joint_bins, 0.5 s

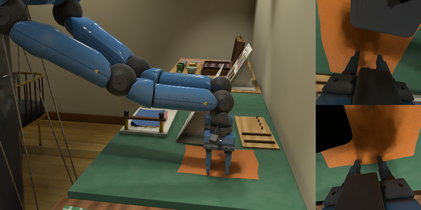R joints -13 54 30 0 -84 -76, 690 -70 822, 0 0 -100, 100 0 0, 50. L joints -15 51 40 0 -91 -76, 684 58 842, 0 0 -100, -100 0 0, 50. Torso joints 635. Base. Camera 684 -1232 1338, -16 95 -26, 99 17 2

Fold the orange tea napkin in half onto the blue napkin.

128 134 114 128 136 128 135 129 133 117 128 134 127 136 128 128 128 128
